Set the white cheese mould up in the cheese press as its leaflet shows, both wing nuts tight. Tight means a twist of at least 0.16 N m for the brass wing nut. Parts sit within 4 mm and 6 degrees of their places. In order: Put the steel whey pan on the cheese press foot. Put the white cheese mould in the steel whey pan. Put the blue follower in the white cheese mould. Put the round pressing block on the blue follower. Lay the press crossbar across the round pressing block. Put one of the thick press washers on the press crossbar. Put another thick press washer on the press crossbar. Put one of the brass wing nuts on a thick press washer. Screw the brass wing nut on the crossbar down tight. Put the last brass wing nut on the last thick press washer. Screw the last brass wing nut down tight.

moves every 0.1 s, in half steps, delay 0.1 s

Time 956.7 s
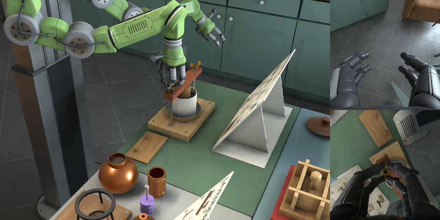C534 R507666533500600500447500585000t518495646i518510646m482508646r482494646e432621526 L564687680555577533552500415069t519543647i518457646m482458647r482543646e464635619

R495500497500550500500
R495500497499576498500
R495500497499598498500
R495500497500610500500
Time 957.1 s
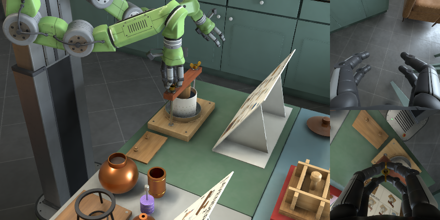C534 R507666533501600500487500599000t518495646i518510646m482508646r482494646e431619526 L564687680555577533552500415069t519543647i518457646m482458647r482543646e464635619

R496500499500612500500
R496500499500614500500
R496500499499614498500e496488501
R496500499499614498500e498498501
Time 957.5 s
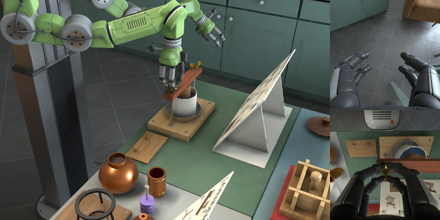C534 R506666533500600499564500577000t518495646i518510646m482508646r482494646e430615526 L564687680555577533552500415069t519543647i518457646m482458647r482543646e464635619

R496500499499614498500e500502500
R496500499500614500500e500500500
R496498499500612500500e502502499
R496500499499604498500 Le502494501
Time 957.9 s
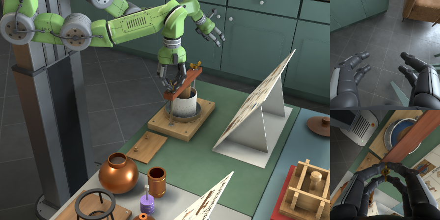C534 R506666534500600499600500503000t519495646i518510646m482508646r482494646e430615526 L564687680555577533552500415069t519543647i518457646m482458647r482543646e464635619

R496500499499588498500t500510495i500484493m500484492r500515493e500504500
R496500499500552500500t500504499i500494498m500494498r500505498 Le502498501
R495498497500520500500t500499500i500501500m500501500r500499500e504508501
Rt500499500i500501500m500501500 Le502494501
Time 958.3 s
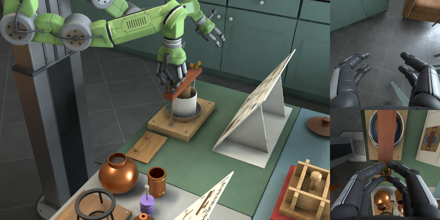C534 R506666534500600500588500453000t519494647i518510646m482509646r482493646e430615526 L564686680555577533552500415069t519543647i518457646m482458647r482543646e464635619

Rt500499499i500502499m500501499r500498499
Rt500498500i500502500m500501500r500498500
Rt500494500i500505500m500504500r500495500
Rt500493500m500505500r500495501
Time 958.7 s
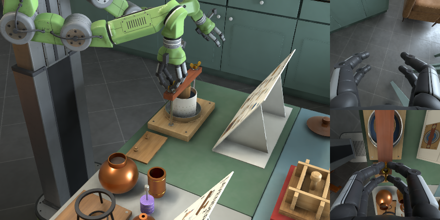C534 R506666533500600499588500452005t519492646i518513646m482511646r482491646e430615526 L564687680555577533552500415069t519543647i518457646m482458647r482543646e464634619

Rt500495500i500502501m500503500
Rm500501500
R498496501i500498500r500498500
R498486501
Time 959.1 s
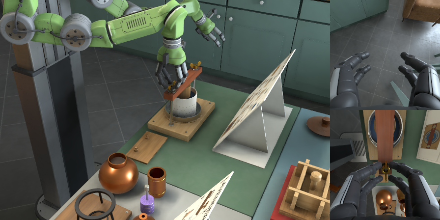C534 R506666534500600499588500452014t519486646i518516647m482515646r482487646e430615526 L564687680555577533552500415069t519543647i518457646m482458647r482543646e464634619

R498472499i500499500r500499500
R499462496505504495500e499498496 Le500498500
R502460493512510489500t500502500i500498500m500498500r500502500e490508492
R511472487524520475500t500504500i500495500m500496500r500504500
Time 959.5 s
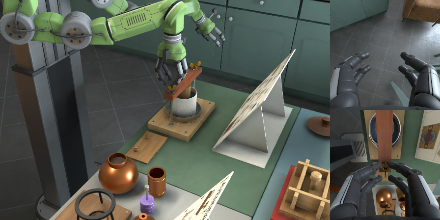C534 R507659533504600503586498449012t519486646i518514646m482515646r482486646e429614525 L564687680555577533552500415069t519543647i518457646m482458647r482543646e464634619

R517486479540532463500t500504500m500496500
R520494474551536458500t500504500i500495500m500496500r500504500
R521496476551534460500t500504500i500495500m500496500r500504500
R514508482540524471500t500504500i500495500m500496500r500504500
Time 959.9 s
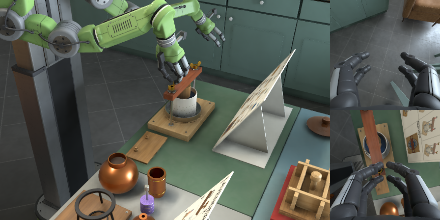C534 R512657530531591527573496431002t519491646i518509647m482510646r482490646e417622521 L564686680555577533552500414069t519543647i518457646m482458647r482543646e464634619

R508524490525514483500t500504500i500496500m500496500r500504500
R503532497i500497500m500495500r500504500
R494530500t500504498i500493497m500494498r500506498
R462518496499500498500t500505498i500492497
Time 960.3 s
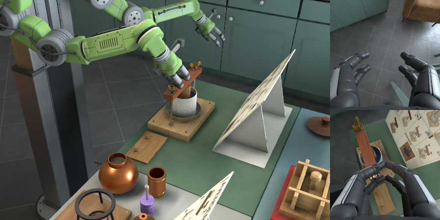C534 R514662529543582538566500425000t519494647i518507647m482507647r482493647e413626521 L564687680555577533552500415069t519543647i518457646m482458647r482543646e464634619

R434506493e439512512 Le500498500
R443504494
hold
hold
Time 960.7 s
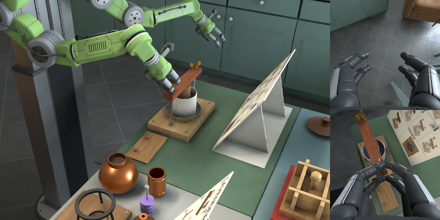C534 R505663528544582537566499425000t519494647i518506647m482507647r482494646e404627522 L564686680555577533552500415069t519543647i518457646m482458647r482543646e464634619

hold
Rt500504498i500494497
hold
R486498518t500503498
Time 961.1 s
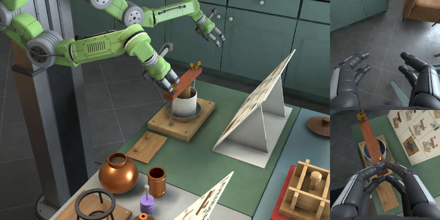C534 R505663528543582537566500425000t519494647i518506647m482507647r482494646e405627522 L564687680555577533552500415069t519543647i518457646m482458647r482543646e464634619

R470498549502500499500r500504498
R479500570
R514500571m500495498
R551500551i500495498m500496498
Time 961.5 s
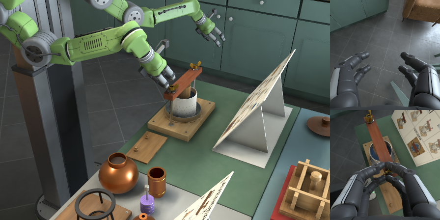C534 R502663538543582538566500425000t519493646i518506647m482506646r482496646e401628523 L564686680555577533552500415069t519543647i518457646m482458647r482543646e464634619

R574500514r500502499
R569498472m500498499r500502499
R543502437t500503498m500500499
R501504425500500500500
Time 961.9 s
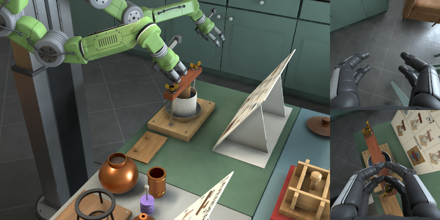C534 R515663539543582538566500425000t519493646i518506647m482505646r482492646e414627522 L564687680555577533552500415069t519543647i518457646m482458647r482543646e464634619

R456500435
R427498467r500504498
R417500505t500503499i500496498
R437506545
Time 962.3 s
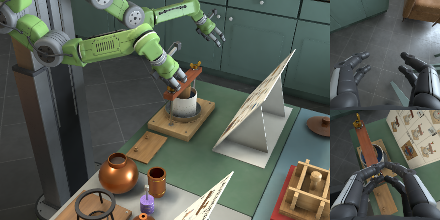C534 R505663530543582538565500424000t519493646i518506647m482507645r482494646e403627523 L564687680555577533552500415069t519543647i518457646m482458647r482543646e463634619

R481500571
R527500570
R562500548
R572500506
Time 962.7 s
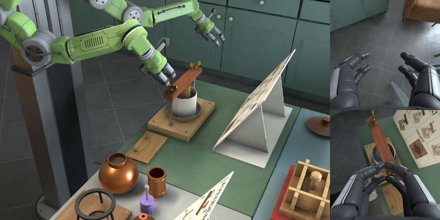C534 R507664542543582537566500425000t519493646i518506647m482506645r482493646e405627523 L563686680555577533552500415069t519543647i518457646m482458647r482543646e464634619

R565498464t500502499
R530504434
R488502423
R449500441
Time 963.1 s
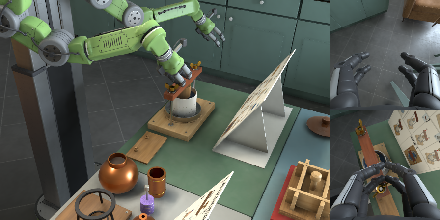C534 R516664534542582538566501425000t519493646i518506646m482505645r482493646e413626521 L564687680555577533552500415069t519543647i518457646m482458647r482543646e464634619

R421500475
R421504514m500499500
R446502555
R490500573
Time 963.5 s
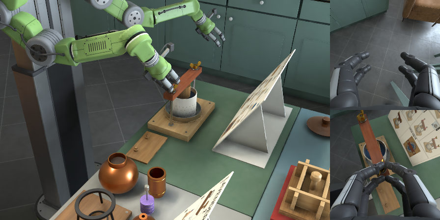C534 R503664531543582537565500424000t519493646i518506646m482507645r482494645e400626523 L564686680555577533552500415069t519543647i518457646m482458647r482543646e464634619

R535500569
R564500539
R573500495
R557500456
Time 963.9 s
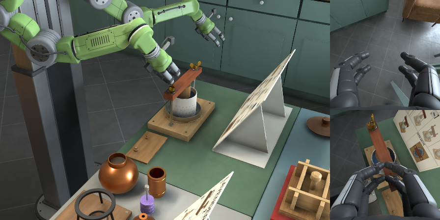C534 R510664542543582537566500425000t519493646i518506646m482505645r482492646e410626523 L564686680555577533552500415069t519543647i518457646m482458647r482543646e464634619

R522504428m500501500
R481500426
R440500445
R423500483
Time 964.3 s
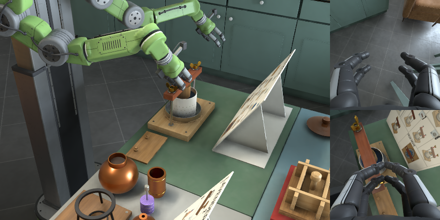C534 R514664530543582538566501425000t519493646i518506646m482505645r482490647e410626521 L564687680555577533552500415069t519543647i518457646m482458647r482543646e464634619

R422504525m500499500
R456500559
R499500577
R521488565
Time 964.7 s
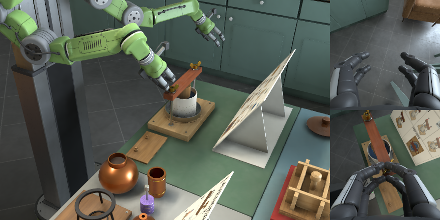C534 R502664536543582537566500424000t519493646i518506646m482508646r482494645e400626523 L563686680555577533552500415069t519543647i518457646m482458647r482543646e464634619

R515464533
R505460505492488500500t500501499i500498499m500498499r500501500
R500480492475468500500t500495500i500505500m500504500r500495500
R500496485463452501500t500489500i500513500m500511501r500489501
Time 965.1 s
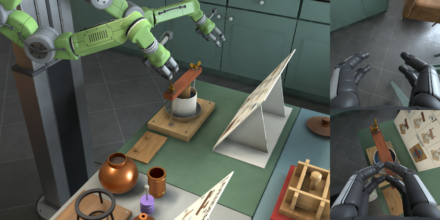C534 R505659542541584536570496429000t519492646i518506646m482507646r482493646e405623523 L564687680555577533552500415069t519543647i518457646m482458647r482543646e464634619

R504502482458442505500t500488501i500514501m500512501r500488501
R506504482457436509500
R506504482457434511500t500497500i500504500m500504500
R504502484462432512500t500500499m500501500
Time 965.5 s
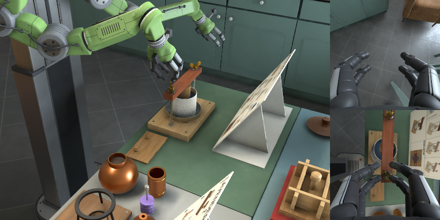C534 R506660538524595522594484469023t519480647i518519647m482519647r482482647e418620524 L564686680555577533552500415069t519543647i518457646m482458647r482543646e464634619

R504504484465432515500t500501500
R504504484470434518500i500499500
R502504485474438519500m500499500r500501500
R501502487483454515500t500501500
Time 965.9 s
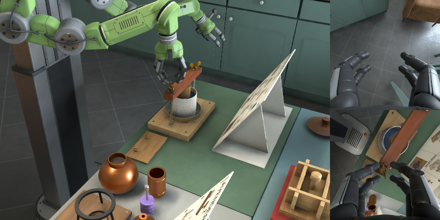C534 R507661535505600506597494522023t519481647i518519647m482519647r482481647e430616526 L564687680555577533552500415069t519543647i518457646m482458647r482543646e464634619

R498500494491478506500i500499500
hold
R496498499500500500500
hold
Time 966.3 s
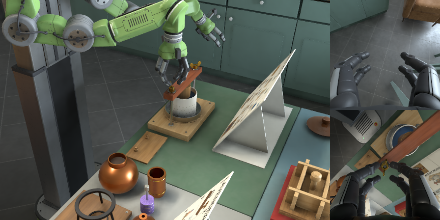C534 R507661534500600500593500537021t519482647i518518647m482518647r482482647e432616526 L564687680555577533552500415069t519543647i518457646m482458647r482543646e464634619

hold
R498504501500510500500
R498510501500518500500
R496516499499524498500
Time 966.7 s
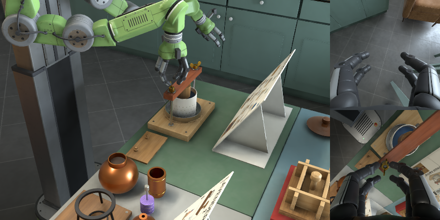C534 R507662534499600500595501533021t519482647i518518647m482518647r482482647e432616526 L564687680555577533552500415069t519543647i518457646m482458647r482543646e464634619

R496520499499524498500
R496520499500514500500
R498516499
R498510499
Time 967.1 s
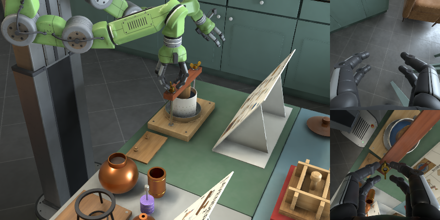C534 R507666533500600500598501520021t519482647i518518647m482518647r482482647e431617526 L564687680555577533552500415069t519543647i518457646m482458647r482543646e464634619

hold
hold
Rt500503500i500497500m500497500r500503500
Rt500505500i500495500m500495500r500505500
Rt500505500i500495500m500495500r500505500
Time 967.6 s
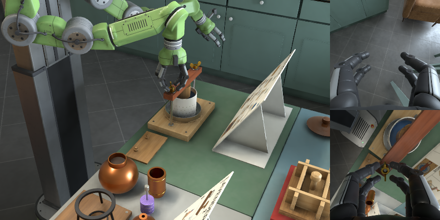C534 R507667533500600500598500520018t519483647i518517647m482517647r482483647e431618526 L564687680555577533552500415069t519543647i518457646m482458647r482543646e464634619

Rt500505500i500495500m500495500r500506500
Rt500505500i500495500m500495500r500506500
Rt500505500i500495500m500495500r500506500
Rt500505500i500494500m500495500r500506500
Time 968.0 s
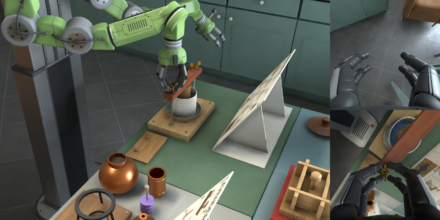C534 R507667533500600500598500520005t519490647i518511647m482511647r482490647e431618526 L564687680555577533552500415069t519543647i518457646m482458647r482543646e464634619

Rt500505500i500494500m500495500r500505500
Rt500505497i500492496m500492496r500508496
Rt500515491i500477486m500477487r500524486
Rt500524484i500464475m500465476r500535475
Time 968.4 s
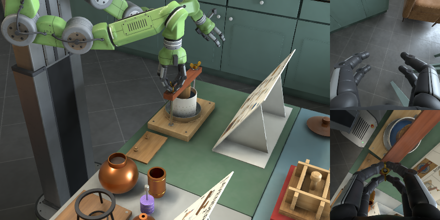C534 R507667533500600500598500520000t519493646i518508647m482508646r482493647e431618526 L564687680555577533552500415069t519543647i518457646m482458647r482543646e464634619

Rt500526483i500462472m500462473r500538472
hold
Rt500525484m500463474
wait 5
R498494501
hold
hold
R496494501501528498500
R496494501501558498500
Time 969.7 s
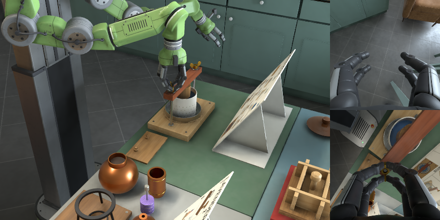C534 R507667533500600500599500513000t519494645i518507646m482507646r482494646e431617526 L564687680555577533552500415069t519543647i518457646m482458647r482543646e464634619

R498494501500586500500
R498494501500600500500
R498494499500596500500
R498494499500584500500
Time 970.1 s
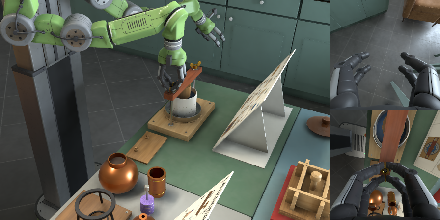C534 R507667534500600500590500456000t519494645i518507646m482507646r482494646e430613526 L564687680555577533552500415069t519543647i518457646m482458647r482543646e464634619

R498494499500578500500
R498494499500574500500
R498494499500574500500
R498494499499572498500i500464474m500463473r500536474
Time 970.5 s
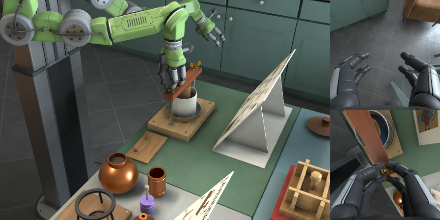C534 R507667534499600500551500414000t518493646i518506646m482508646r482495646e430610526 L564687680555577533552500415069t519543647i518457646m482458647r482543646e464634619

R498494499499556498500
R496498499500498500500i500468477m500460472r500532476
Rt501530482i500470478r500530478
hold
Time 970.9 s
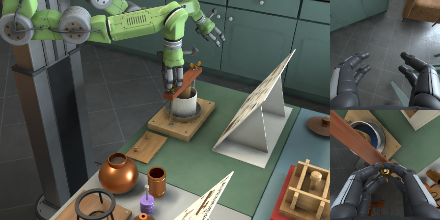C534 R507667534500600500535500406000t518491646i518505645m482510646r482497645e430609526 L564687680555577533552500415069t519543647i518457646m482458647r482543646e464634619

Rt501528483i500467477m500460472r500532476
hold
Rt501526485i500470480m500463476r500530479
Rt500512494i500485492m500482491r500515492
Rt499500500i500499500m500499500r500500501
Rt500499500i500501500m500501500r500499500
Rt500499500i500501500m500501500r500499500
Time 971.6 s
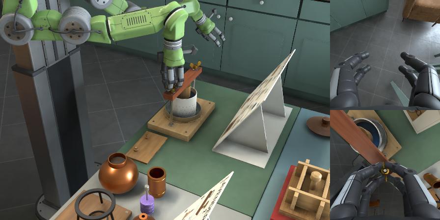C534 R507667534500600500535500406003t518489647i518507646m482513647r482494647e430609526 L564687680555577533552500415069t519543647i518457646m482458647r482543646e464634619

Rt500499499i500501499m500501499r500499499
R498500499t500497499i500503499m500503499r500497499
Rt501492500i500511500m500507500r500488500
Rr500489500
Rt500497501m500503501
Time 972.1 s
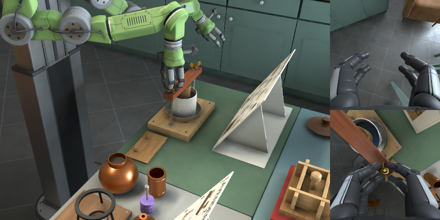C534 R507667533500600500535500406017t518482646i518515646m482518647r482485646e430609526 L564687680555577533552500415069t519543647i518457646m482458647r482543646e464634619

hold
R496490501t500501500m500499500r500499501
R496478499e502504499 Le500498500
R497464495499500498500e502504499
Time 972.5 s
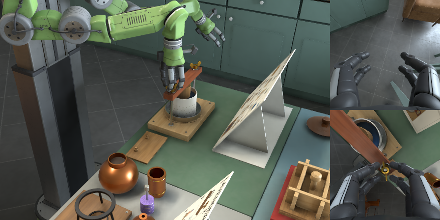C534 R506665534500600500535500406020t518482647i518518646m482518647r482482647e430609526 L564687680555577533552500415069t519543647i518457646m482458647r482543646e464634619

R499452490499500496500t500499500m500501500r500499500e501502498 Le500498500
R501450471496500486500t500493500i500506501m500506500r500493500
R500452446494500470500t500490500i500510501m500510500r500490500
R498458428491500459500i500509500
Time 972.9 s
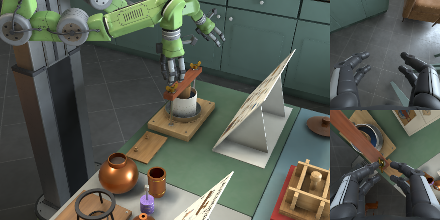C534 R508655527511599498534494406031t518476647i518523647m482523647r482477647e425612524 L564687680555577533552500415069t519543647i518457646m482458647r482543646e464634619

R497466416488500454500
R498478412487500452500
R499488411488500454500
R500500421489500457500
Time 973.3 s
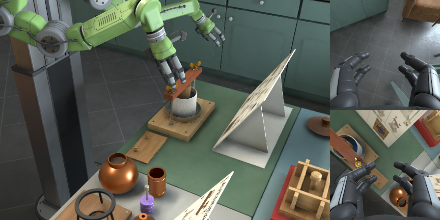C534 R509650509544589491529476407040t518472647i518528646m482528647r482472647e410621522 L564686680555577533552500415069t519543647i518457646m482458647r482543646e464634619

R502514435489500466500
R501524456492500477500
R500528477495500487500
R497520490
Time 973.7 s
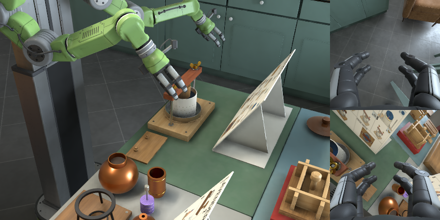C534 R510654499559579487524467409040t518472647i518528646m482528647r482472647e401628523 L564687680555577533552500415069t519543647i518457646m482458647r482543646e464634619

R497510497
hold
hold
hold
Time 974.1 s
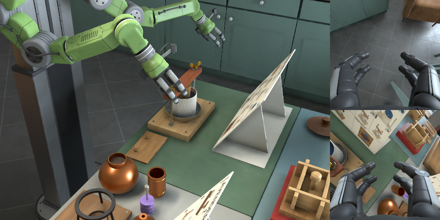C534 R510655499560579486524466409040t518472647i518528646m482528647r482472647e400628523 L564687680555577533552500415069t519543647i518457646m482458647r482543646e464634619

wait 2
R496500501
hold
R498500499
R498500499
hold
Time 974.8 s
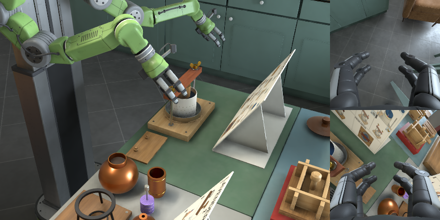C534 R510655499560579486524466409040t518472647i518528646m482528647r482472647e400628523 L564687680555577533552500415069t519543647i518457646m482458647r482543646e464634619

hold
hold
hold
hold
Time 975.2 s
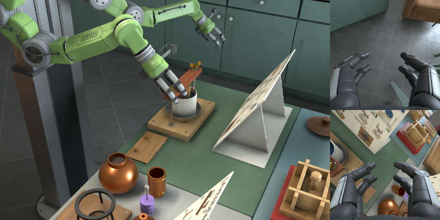C534 R510655499560579486524466409040t518472647i518528646m482528647r482472647e400628523 L564687680555577533552500415069t519543647i518457646m482458647r482543646e464634619

hold
